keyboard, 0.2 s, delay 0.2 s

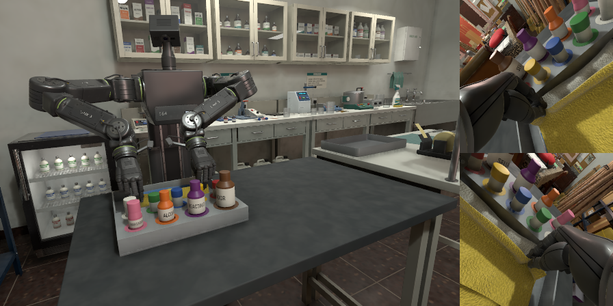R -267 282 662, 0 100 -1, 45 -1 -89, 0, tips 12 35 105, 21 41 105, 5 43 106, -8 36 47, -18 35 43. L -98 277 730, 0 100 -1, -45 1 89, 0, tips 13 -32 105, 21 -39 105, 6 -40 106, -9 -36 47, -18 -35 43. Base. Camera 327, -1 23 97, 100 4 0

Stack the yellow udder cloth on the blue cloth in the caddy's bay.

-
